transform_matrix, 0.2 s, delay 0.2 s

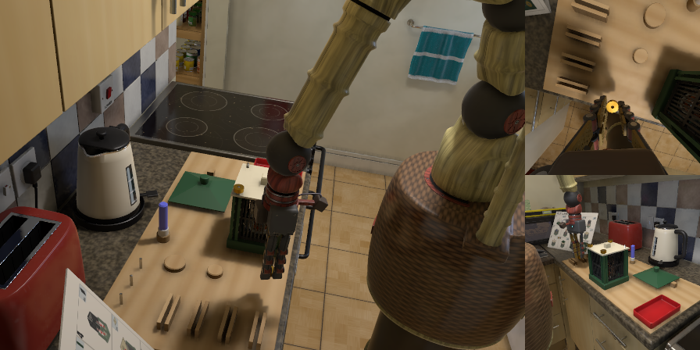R 359 323 1012, 1 0 -100, 58 -82 1, 22. Camera 115 1074 1738, 30 -79 -54, -90 -42 11
matrix: 0.816 0.578 0.006 0.359 0.578 -0.816 -0.003 0.323 0.003 0.006 -1.000 1.012; gripper: 0.022

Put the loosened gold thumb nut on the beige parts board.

matrix: 0.962 0.274 0.003 0.340 0.274 -0.962 0.004 0.335 0.004 -0.003 -1.000 0.956; gripper: 0.012
